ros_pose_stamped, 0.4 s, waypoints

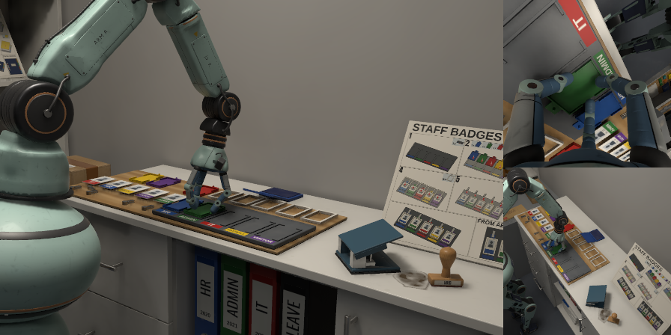R 353 -105 44, -26 3 -97, -41 90 14, 45, tips 0 -32 146, 20 12 144, -28 22 147. Base. Camera -708 -1054 477, 78 58 -23, 60 -80 2
pose: {position: {x: 0.3534, y: -0.1054, z: 0.0438}, orientation: {x: 0.217, y: -0.968, z: -0.043, w: 0.123}}
gripper: {position: 0.0445}
thumb: {thumb_x: 0.0000, thumb_y: -0.0323, thumb_z: 0.1463}
index: {index_x: 0.0197, index_y: 0.0115, index_z: 0.1437}
middle: {middle_x: -0.0277, middle_y: 0.0224, middle_z: 0.1467}
base: {forward: 0.0000, left: 0.0000, turn_left: 0.000}

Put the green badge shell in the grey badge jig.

pose: {position: {x: 0.3541, y: -0.1045, z: 0.0421}, orientation: {x: 0.215, y: -0.967, z: -0.032, w: 0.134}}
gripper: {position: 0.0297}
thumb: {thumb_x: 0.0000, thumb_y: -0.0239, thumb_z: 0.1439}
index: {index_x: 0.0196, index_y: 0.0114, index_z: 0.1437}
middle: {middle_x: -0.0186, middle_y: 0.0125, middle_z: 0.1433}
base: {forward: -0.0002, left: 0.0002, turn_left: 0.000}
